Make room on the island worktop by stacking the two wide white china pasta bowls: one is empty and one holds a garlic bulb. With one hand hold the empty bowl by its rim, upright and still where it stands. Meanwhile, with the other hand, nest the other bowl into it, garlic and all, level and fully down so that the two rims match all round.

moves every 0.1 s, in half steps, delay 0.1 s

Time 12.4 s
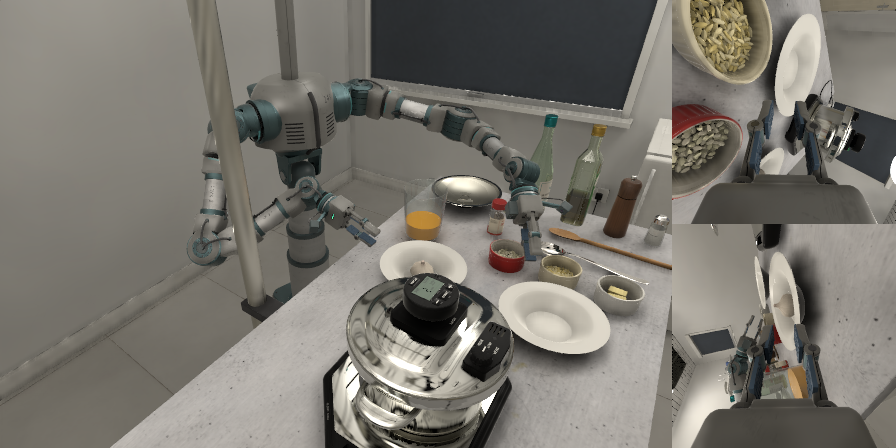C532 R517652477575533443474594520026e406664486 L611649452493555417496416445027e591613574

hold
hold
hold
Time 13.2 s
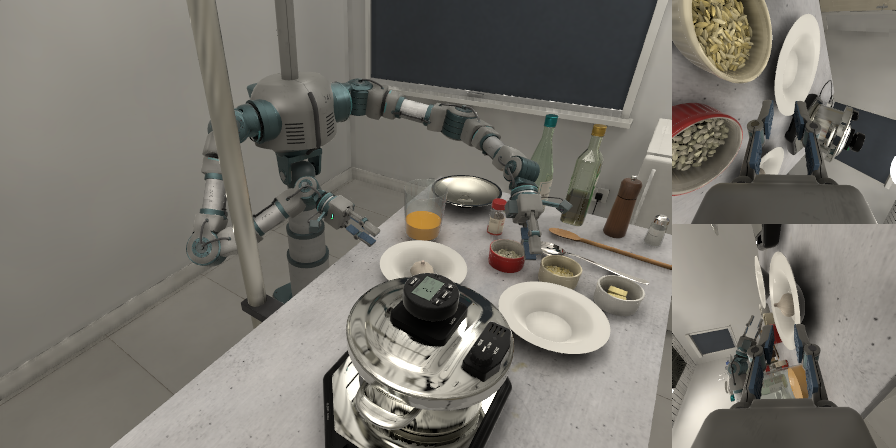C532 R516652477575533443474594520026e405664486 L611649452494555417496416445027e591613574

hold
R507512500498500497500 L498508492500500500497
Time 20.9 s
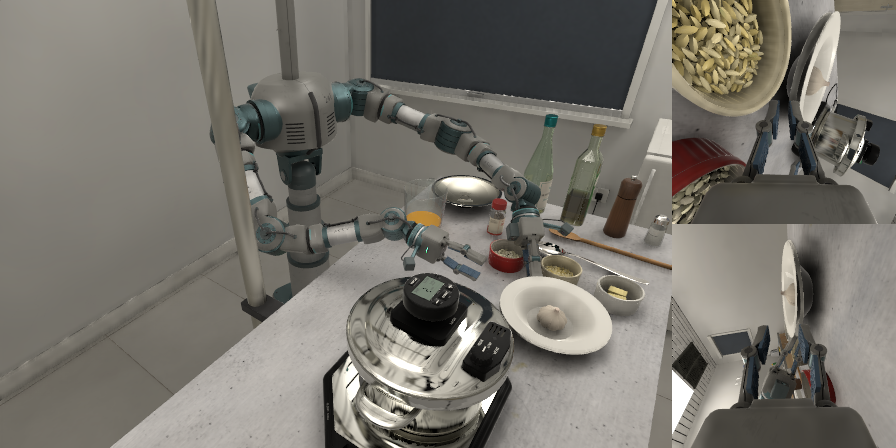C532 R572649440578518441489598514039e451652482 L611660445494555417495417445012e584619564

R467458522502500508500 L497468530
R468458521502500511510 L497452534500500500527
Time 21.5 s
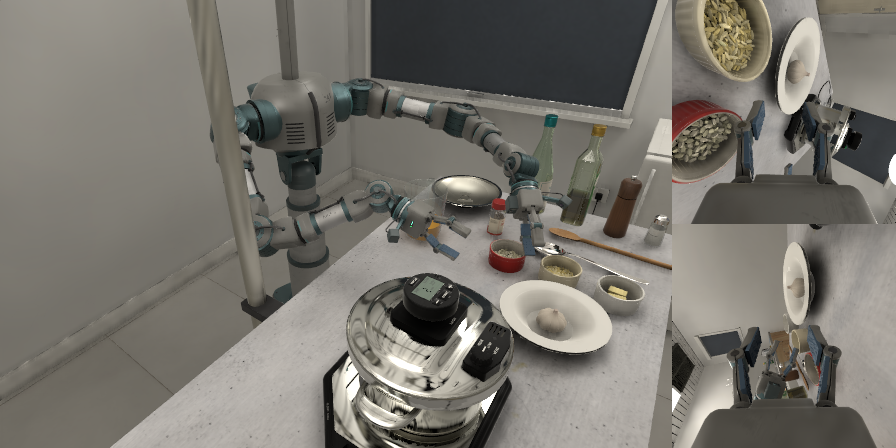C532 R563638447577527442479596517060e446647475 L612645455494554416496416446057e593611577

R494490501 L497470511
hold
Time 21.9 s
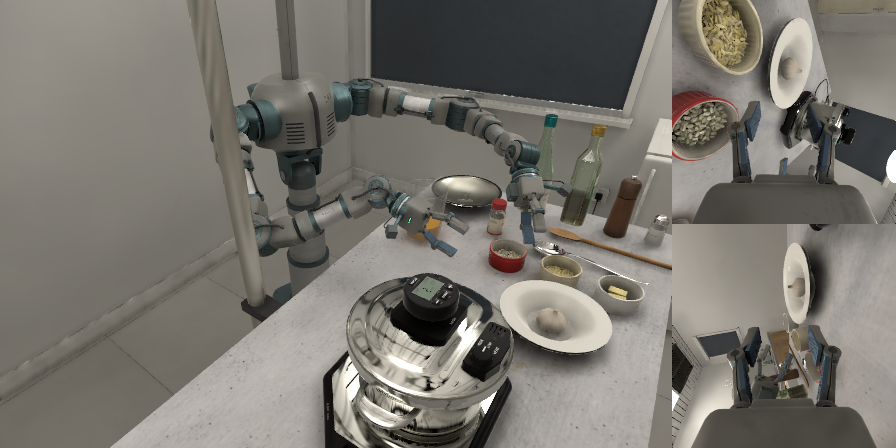C532 R563637447577528442478596517060e445647474 L612640457494555416496416446060e595608581

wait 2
R496496500 L496496500
L495496499
hold
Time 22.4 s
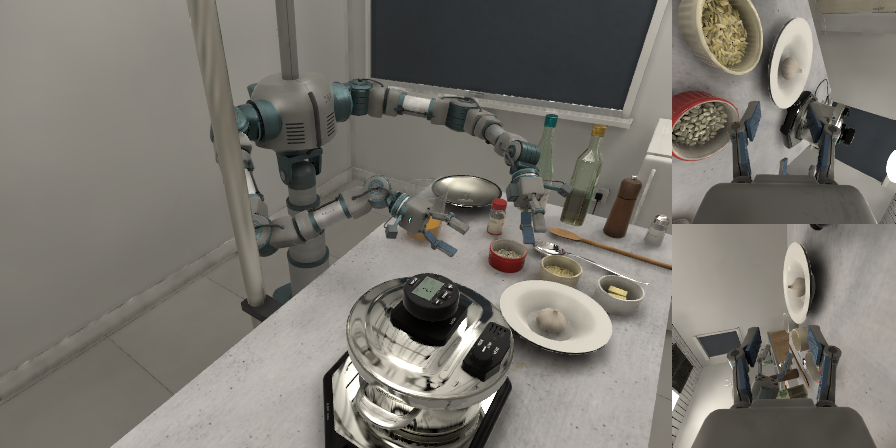C532 R563637447577528442478596517060e445647474 L612640457494555416496416446060e595608581

hold
R497496502
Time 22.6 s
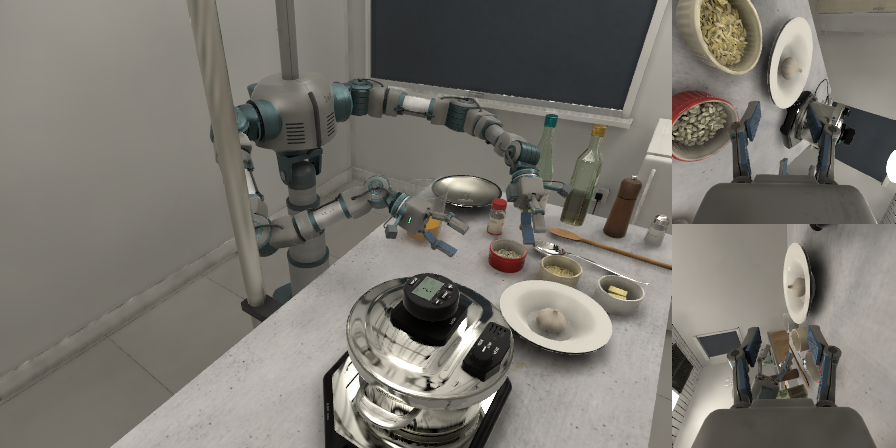C532 R562637447577528442478596517060e445647474 L612640457494555416496416446060e594608580

hold
hold
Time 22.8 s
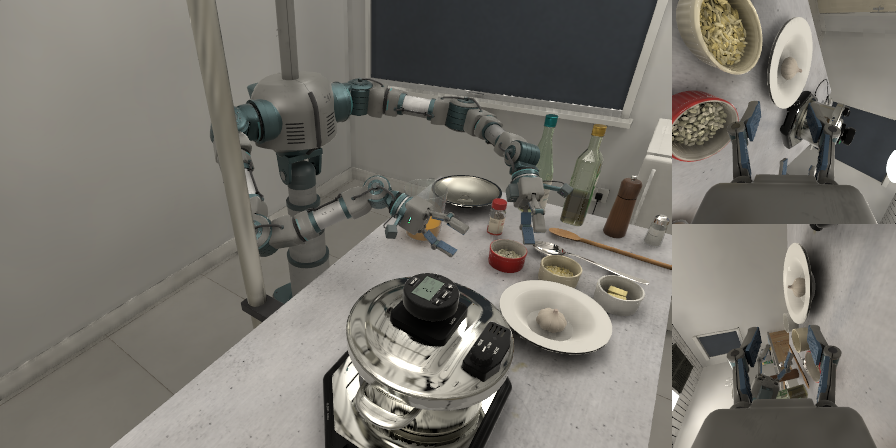C532 R562637447577528442478596517060e445647474 L612640457494555416496416446060e594608580

hold
hold
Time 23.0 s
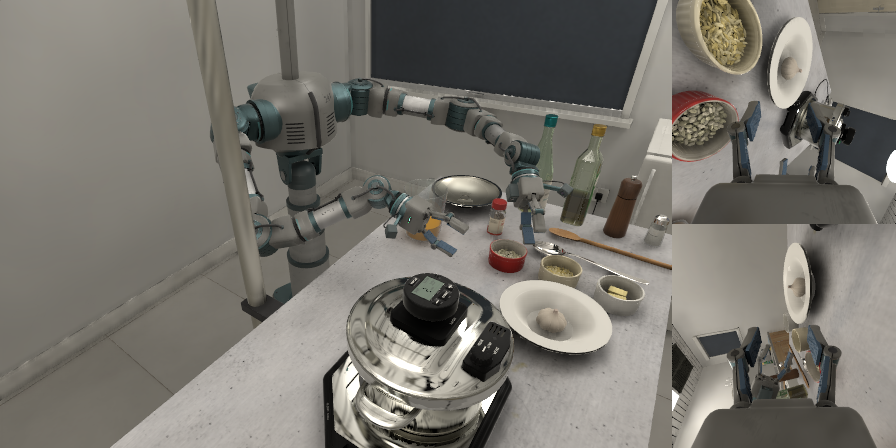C532 R562637447577528442478596517060e445647474 L612640457494555416496416446060e594608580

hold
hold
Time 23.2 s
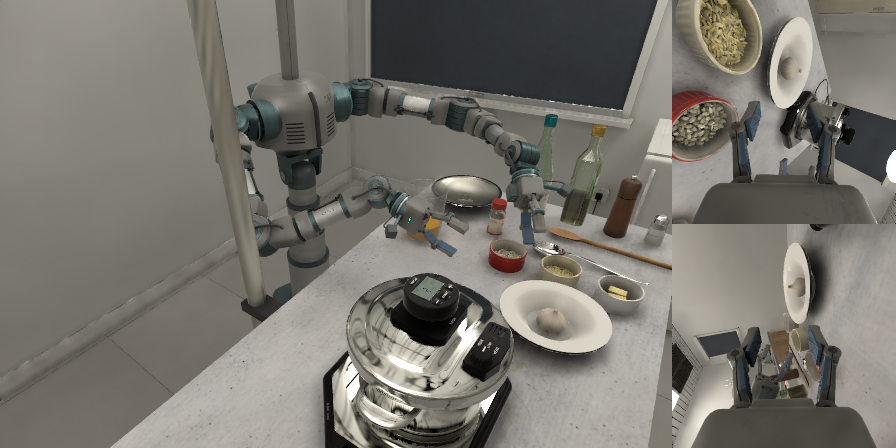C532 R562637447577528442478596517060e445647474 L612640457494555416496416446060e594608580

done
